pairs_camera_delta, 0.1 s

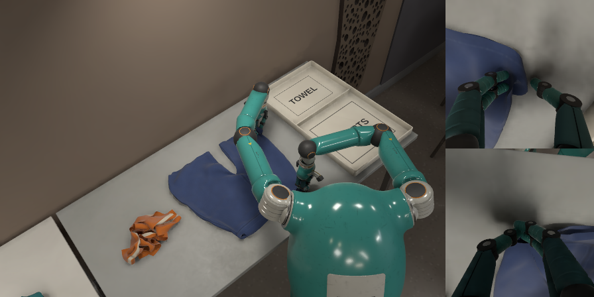R 347 158 1831, 10 66 74, -71 57 -41, 0, tips 0 -2 145, 12 -2 144, -12 8 149. L 167 -93 2068, 0 70 72, 65 -54 53, 35, tips 0 26 145, 12 -26 146, -12 -26 146. Base. Camera 2367, -7 -63 -77

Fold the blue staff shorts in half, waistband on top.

R: position x=+0 y=+0 z=+0 thumb thumb_x=+0 thumb_y=+25 thumb_z=-16 index index_x=+0 index_y=-15 index_z=-9 middle middle_x=+0 middle_y=-27 middle_z=-14 | L: position x=-1 y=+3 z=+2 rotation rx=-0.2 ry=-0.1 rz=+0.1 grip=-16 thumb thumb_x=+0 thumb_y=-12 thumb_z=-3 index index_x=+0 index_y=+9 index_z=-2 middle middle_x=+0 middle_y=+11 middle_z=-2
